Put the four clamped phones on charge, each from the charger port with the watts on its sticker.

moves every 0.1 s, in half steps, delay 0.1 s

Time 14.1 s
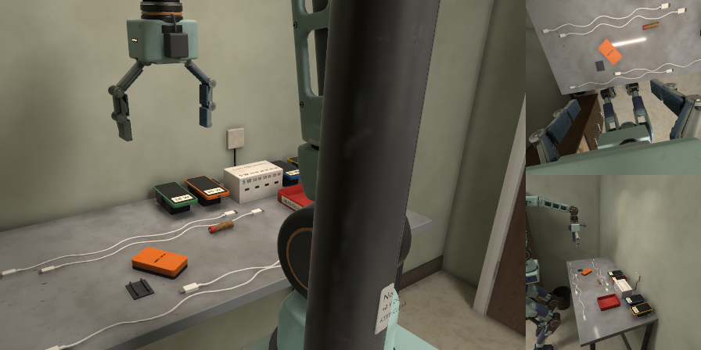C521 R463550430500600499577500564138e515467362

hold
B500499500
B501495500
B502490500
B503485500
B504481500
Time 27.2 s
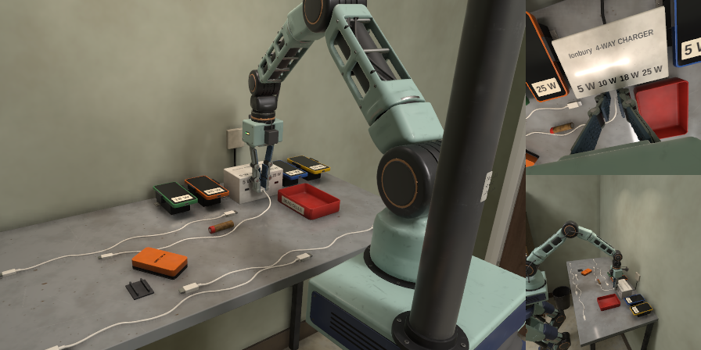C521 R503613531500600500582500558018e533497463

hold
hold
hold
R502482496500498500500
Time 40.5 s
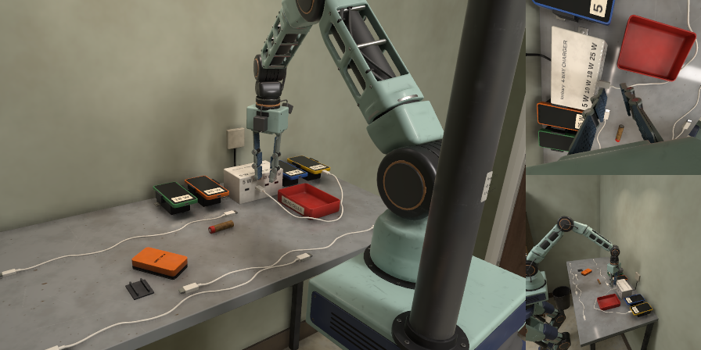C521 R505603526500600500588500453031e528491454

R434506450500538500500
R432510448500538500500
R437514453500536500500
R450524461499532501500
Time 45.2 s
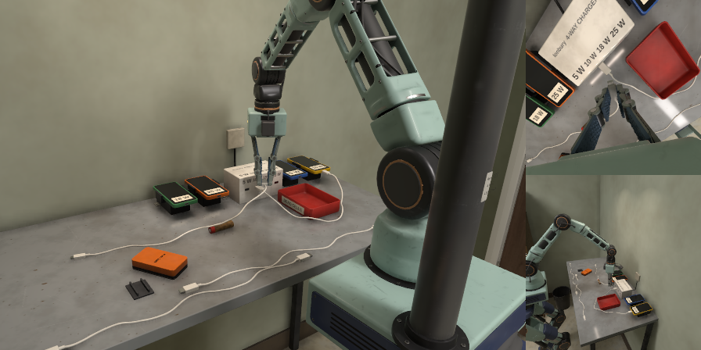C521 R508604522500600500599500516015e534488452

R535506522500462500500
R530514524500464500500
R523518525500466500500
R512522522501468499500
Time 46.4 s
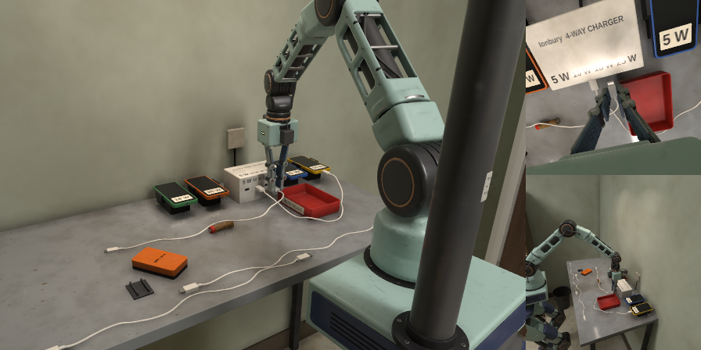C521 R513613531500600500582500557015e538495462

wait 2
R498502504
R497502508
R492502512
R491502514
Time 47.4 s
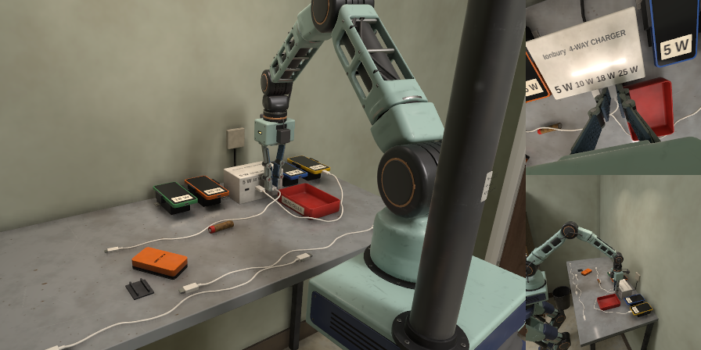C521 R511613535500600500582500557015e537498465

R491500514501498501500
R488500517
R485500519
R484500523
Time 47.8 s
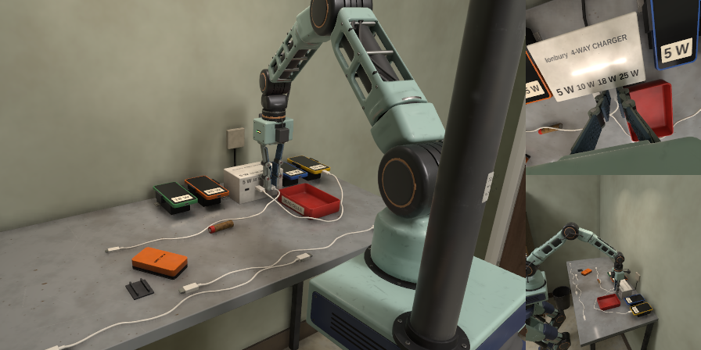C521 R511613536501600499582500558015e536499466

hold
hold
R494500508
R500500500
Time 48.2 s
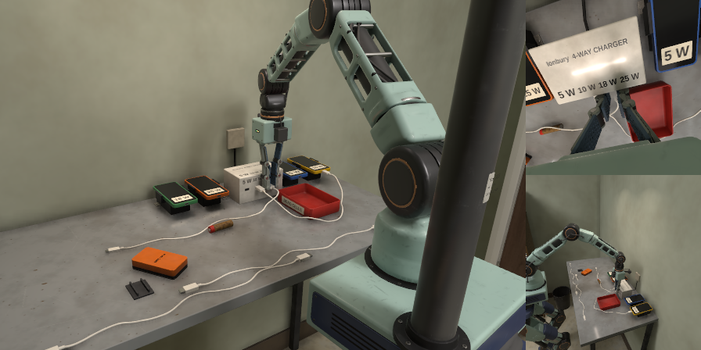C521 R510613536501600498582500557015e536501467

R500500497
R500500497
hold
hold
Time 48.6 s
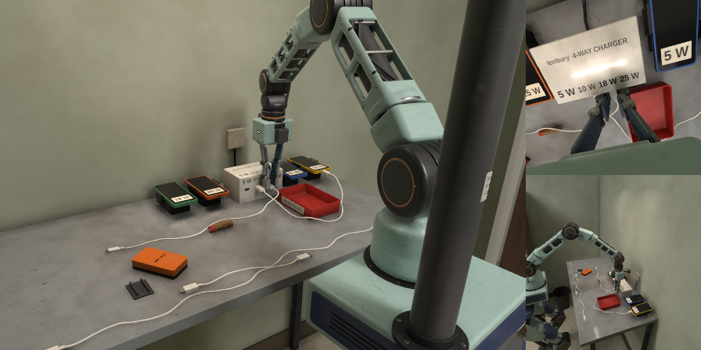C521 R510613536500600500582500558015e536499465

R501500499500500500510
R501500499500500500506
hold
hold
R500500500
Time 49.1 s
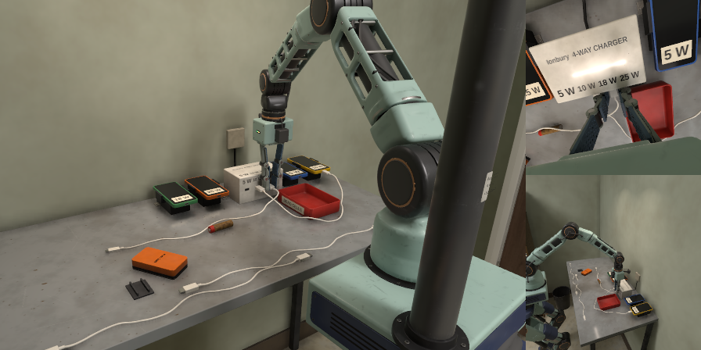C521 R510613536500600500582500558021e536498465

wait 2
R502482496500498500500
R500462489500494500507
R483444470500482500500
R458444449499472499500
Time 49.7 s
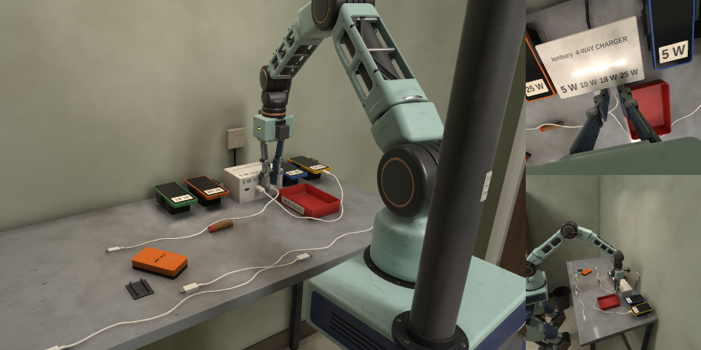C521 R510609535500600500581500559021e537496463

R434464435499466499500
R419488428500464500500
R413502428500464500500
R415504429499464499500
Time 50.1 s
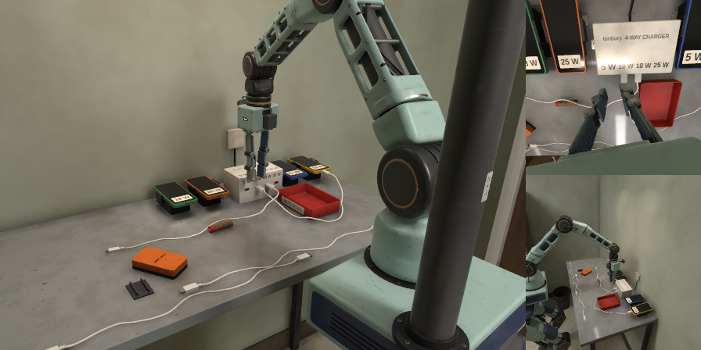C521 R498602522500600500564500576028e535489455

R413504430497464500500
R412502429499464501500
R415502429500466500500
R415502429500466500500
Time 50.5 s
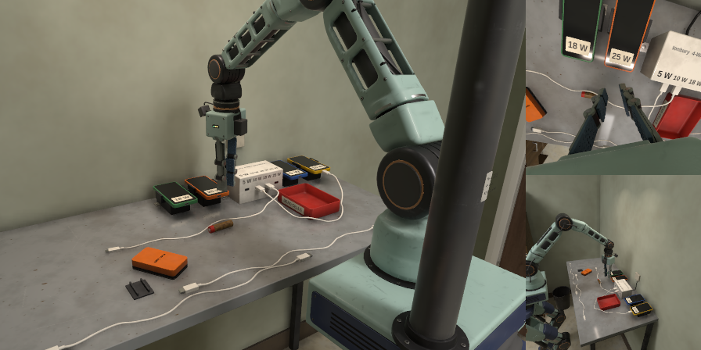C521 R479602507500600500541500591028e529489450

R413504430499466501500
R413504430499464501500
R415504429500466500500
R415504429501466501500
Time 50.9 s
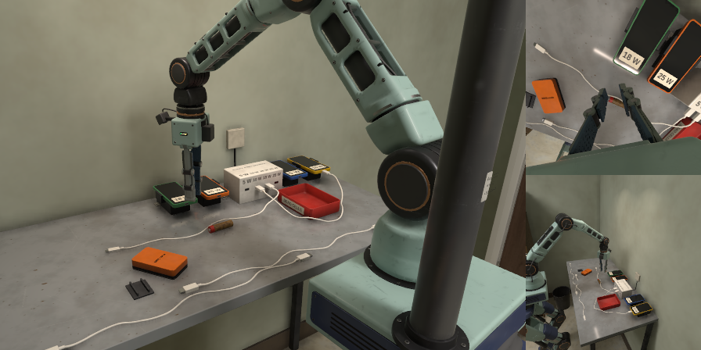C521 R460603492500600500516500599028e521490446

R413504428501464501500
R413504430500464500500
R415506432499466501500
R416510431499466501500
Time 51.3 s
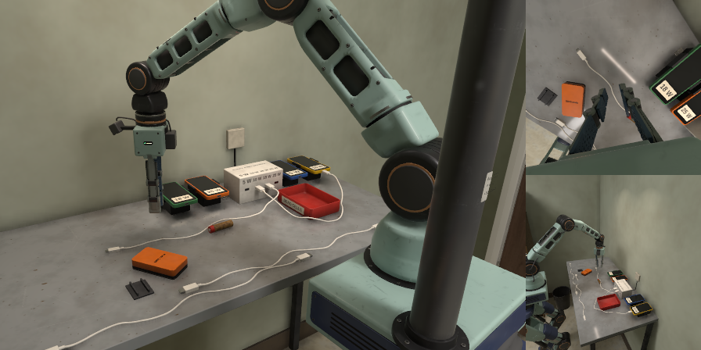C521 R441604477500600500489500599028e511495442

R430522440500468500500
R444534451500472500500
R466534472500482503500
R482526487500490503500
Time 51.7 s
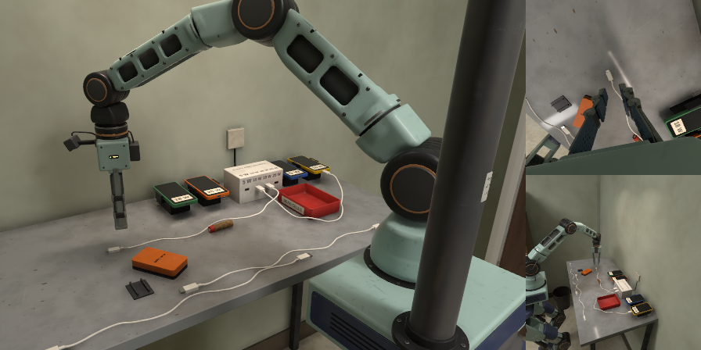C521 R426608464501600500466500594028e501503440

R495514494
R499504499500498500500
hold
hold
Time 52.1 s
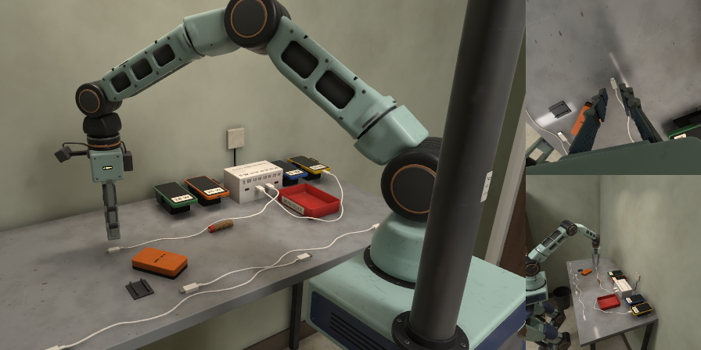C521 R423612462500600500462500592028e499505440

hold
R500518503500498500494
R501536504500496500500
R503546503500496500500
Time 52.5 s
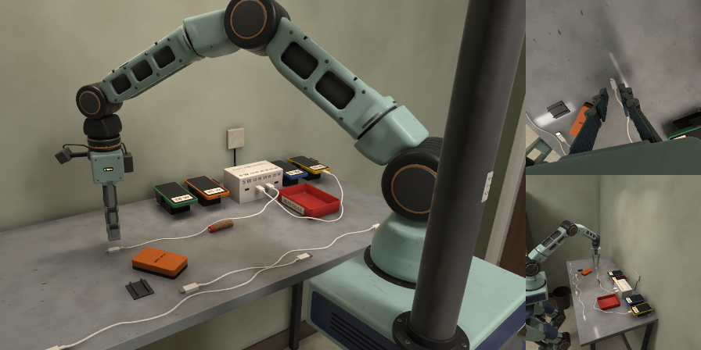C521 R424616462500600500460500592022e499507441

R501542501501496501500
R500530500
R500520500
hold
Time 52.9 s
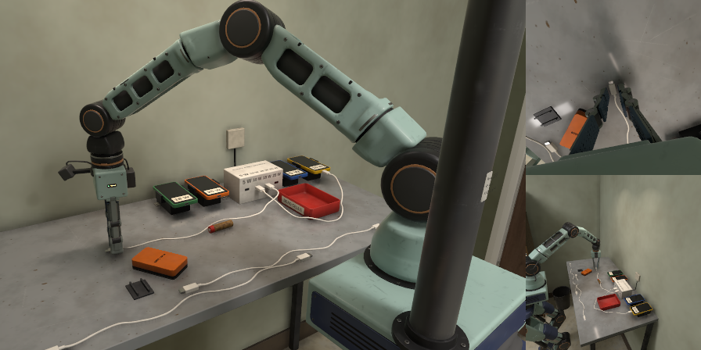C521 R424622462500600500458500591022e497509441

hold
R500502500500500500478
hold
hold
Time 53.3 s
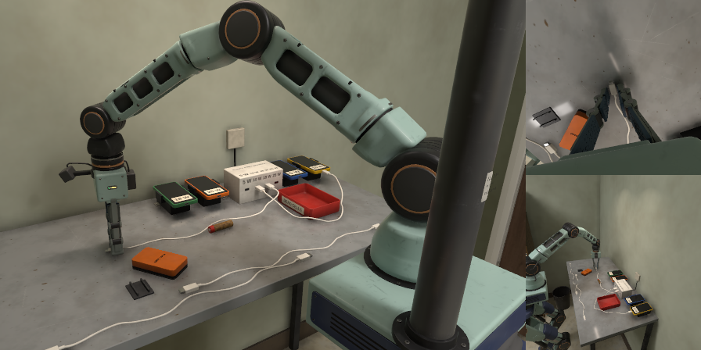C521 R424623462500600500458500591014e497510441

hold
hold
hold
R501486501500502500500
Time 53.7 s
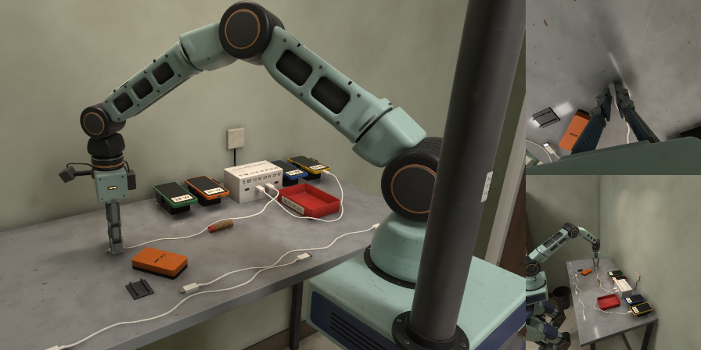C521 R424623462500600500458500591011e497510441

R503470503500506500500
R507456504500518500500
R512452508499530499500
R517450512499534499500
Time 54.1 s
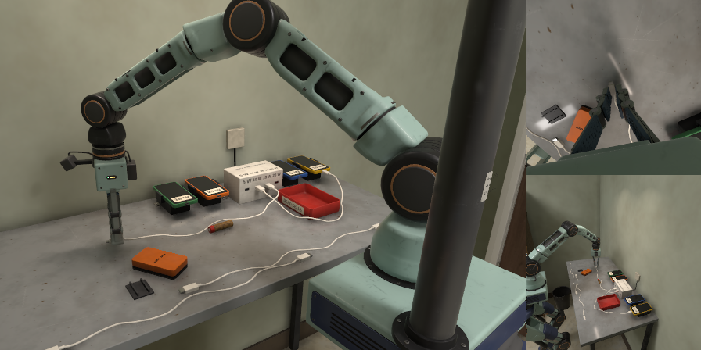C521 R425616463500600500467499595011e499506441

R523452519500536500500
R533462524500536500500
R539470527500536500500
R543482531499538499500
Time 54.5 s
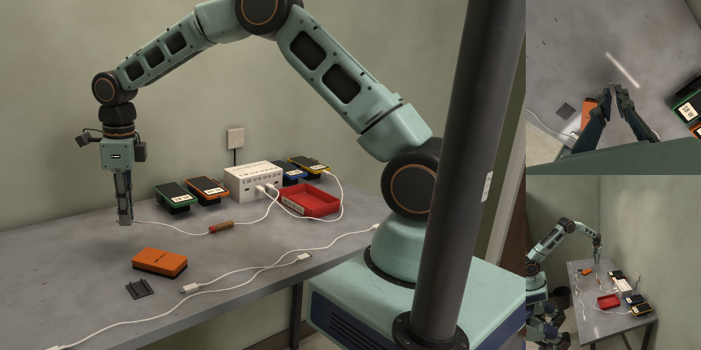C521 R431607467500600500494500600011e504500439

R546490534499538499500
R547496536500536500500
R547498533500536500500
R547500533500536500500
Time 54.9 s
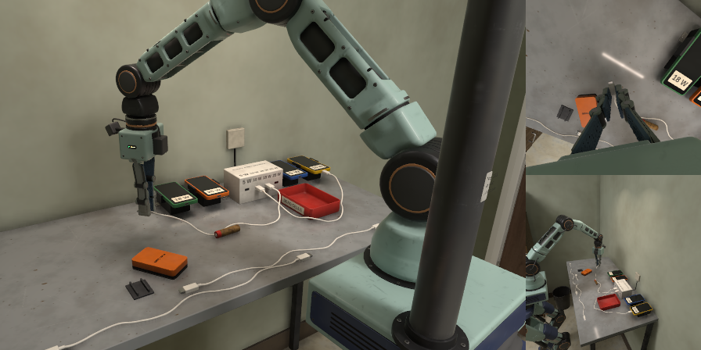C521 R442605475500600500525500597011e511493440

R546500531499534499500
R548498534499536499500
R547498536500536500500
R547500536501536499500
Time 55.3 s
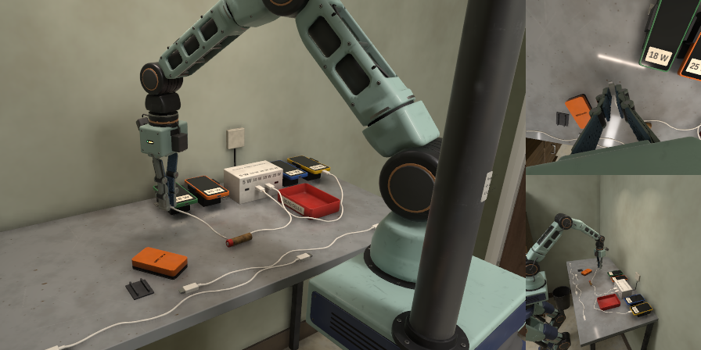C521 R451604482500600500548500588011e514491440

R543502534501536499500
R538508535500534500500
R533516538500534500500
R520522533500530500500
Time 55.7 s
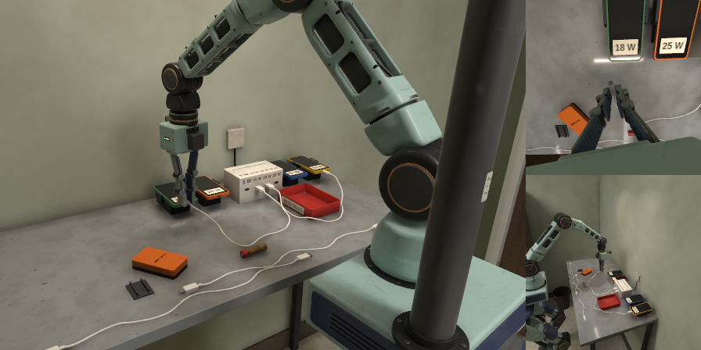C521 R461606490500600500571500570011e517490442

R508526526500524500500
R499524520500520500500
R495522515500514500500
R494516511500508500500
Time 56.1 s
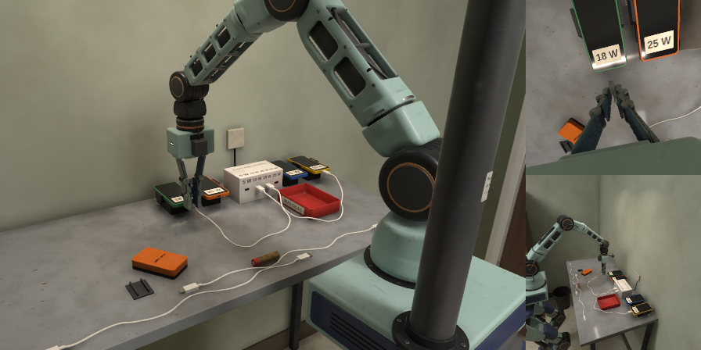C521 R461611495500600500581500558011e515494445

R494512508
R496506504
hold
hold
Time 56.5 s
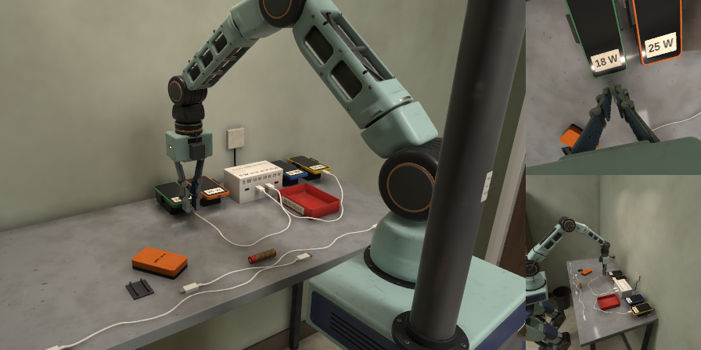C521 R460613496500600500582500557011e514495446

hold
hold
hold
R503502506
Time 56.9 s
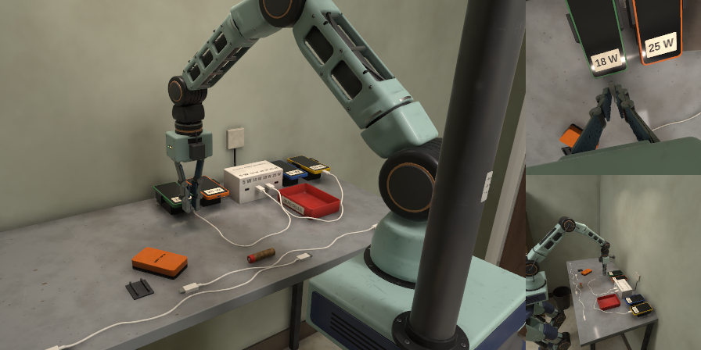C521 R460613496500600500582500557011e514495446

R502502511
R500502514
R494500511
R494500508
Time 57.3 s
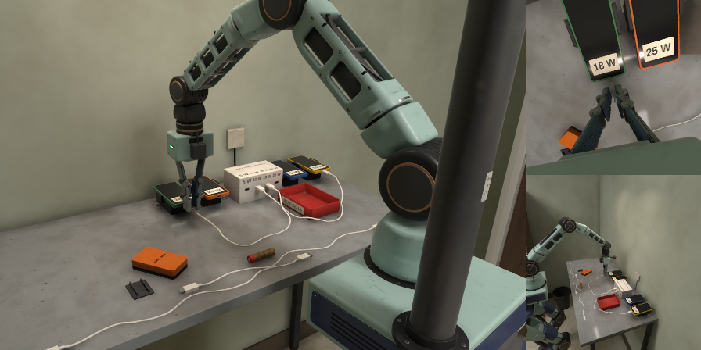C521 R461613498500600500582500557011e514496447

R496500507
R493500510
R490500515
R487500518
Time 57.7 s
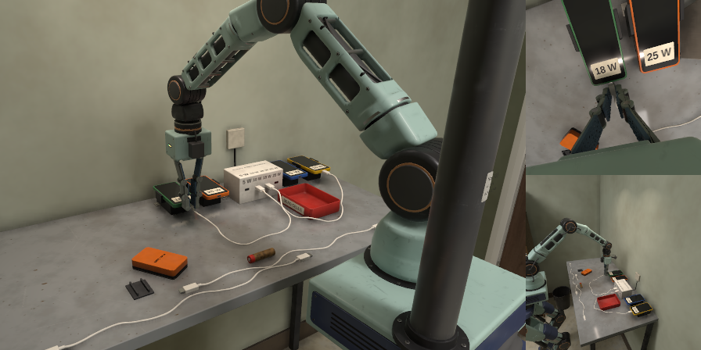C521 R459613500501600499582500557011e513498448

R485500522
R488500519
R490502515
R496502507
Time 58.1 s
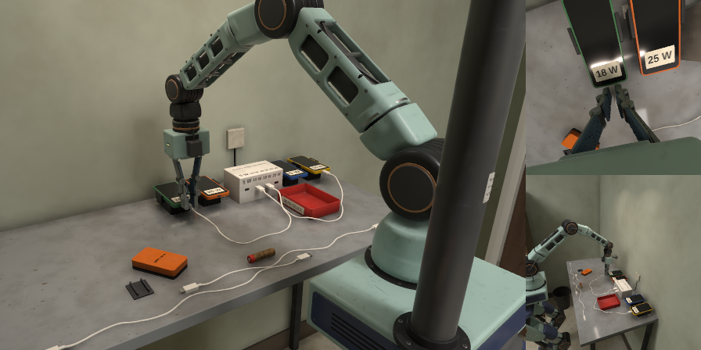C521 R459613501501600498582500557011e512500449

R501502499
R503500497
hold
hold
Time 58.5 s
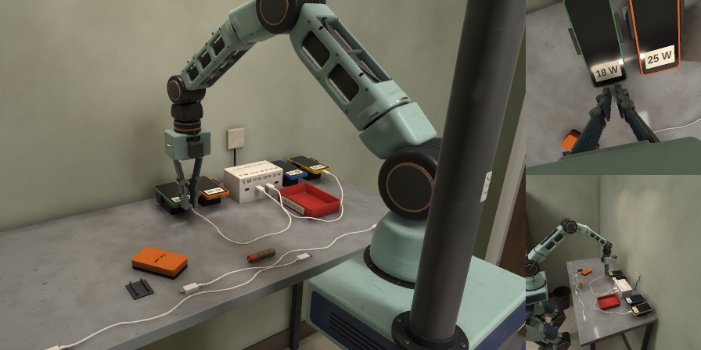C521 R459613500500600500582500557011e513498448

R501500499500500500510
R501500499500500500508
hold
hold
hold
